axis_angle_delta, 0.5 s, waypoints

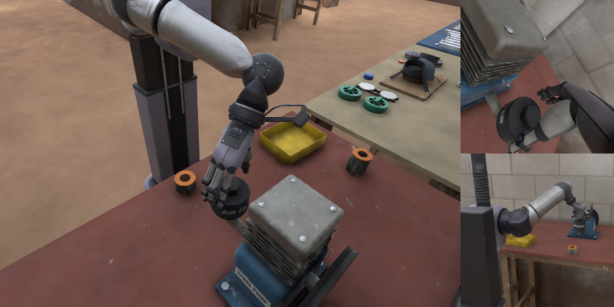R 617 -317 160, 0 0 -100, 25 -97 0, 81, tips 13 -10 103, 18 89 104, 3 90 105, -11 90 102. Camera 841 -561 532, -52 54 -66, 69 72 5

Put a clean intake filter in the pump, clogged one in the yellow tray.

position: 0.1 0.1 -2.1; rotation: 0.20 -0.94 0.27 0.1; thumb: 0.0 0.0 0.0
